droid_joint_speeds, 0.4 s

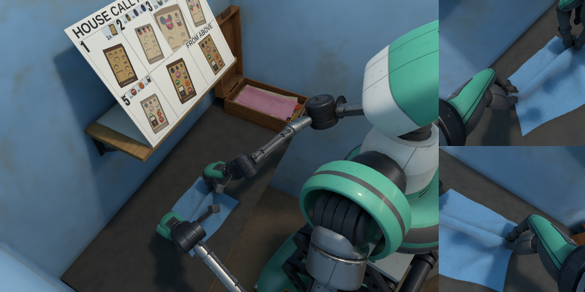R joints 67 -5 -89 81 21 -79 86, 452 202 35, 2 9 -100, 99 10 3, 0, tips 13 37 126, 24 49 125, 8 53 127, -10 43 56, -22 42 51. L joints -17 37 23 120 46 -62 2, 416 386 35, 5 -8 -100, -100 1 -5, 0, tips 14 -38 125, 24 -49 125, 7 -50 125, -10 -43 56, -22 -42 51. Torso joints 235. Base. Camera 28 568 912, 47 -45 -76, -72 -70 -3

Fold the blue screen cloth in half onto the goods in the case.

[0.07, 0.01, 0.07, 0.09, 0.07, -0.11, -0.04, 1.00, 0.000, 0.000, 0.000, 0.000, 0.000, 0.000, 0.000, 0.000, 0.000, 0.000, 0.000, 0.000, 0.000, 0.000, 0.000, 0.01, 0.05, 0.07, 0.08, 0.05, -0.11, 0.05, 1.00, 0.000, 0.000, 0.000, 0.000, 0.000, 0.000, 0.000, 0.000, 0.000, 0.000, 0.000, 0.000, 0.000, 0.000, 0.000, 0.000, 0.000, 0.000, 0.000]
